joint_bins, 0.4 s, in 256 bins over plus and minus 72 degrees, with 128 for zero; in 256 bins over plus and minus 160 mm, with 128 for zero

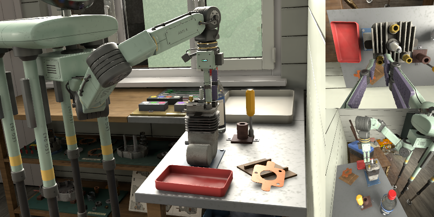R joints 32 116 -68 106 122 -102 62, 590 200 235, 0 0 -100, -35 94 0, 19. Torso joints 615. Base. Camera 1313 -813 536, -65 71 -26, 75 66 -8

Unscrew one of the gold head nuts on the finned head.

129 128 129 129 128 128 213 41 128 128 128 128
